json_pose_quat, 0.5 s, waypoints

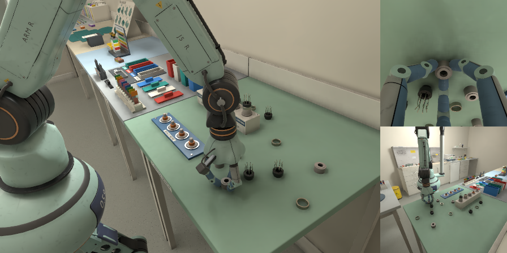R 400 -107 17, 1 0 -100, -20 98 0, 23, tips 0 -19 147, 16 10 147, -18 10 147. Base. Camera 259 -559 497, 13 83 -54, 97 -22 -11
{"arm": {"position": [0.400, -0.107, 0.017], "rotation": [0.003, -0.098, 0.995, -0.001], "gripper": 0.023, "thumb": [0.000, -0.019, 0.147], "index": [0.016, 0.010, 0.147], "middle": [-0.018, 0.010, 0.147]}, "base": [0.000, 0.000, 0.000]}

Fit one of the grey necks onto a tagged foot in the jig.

{"arm": {"position": [0.398, -0.099, 0.032], "rotation": [0.003, -0.074, 0.997, -0.001], "gripper": 0.007, "thumb": [0.000, -0.010, 0.142], "index": [0.005, 0.003, 0.141], "middle": [-0.006, 0.004, 0.141]}}
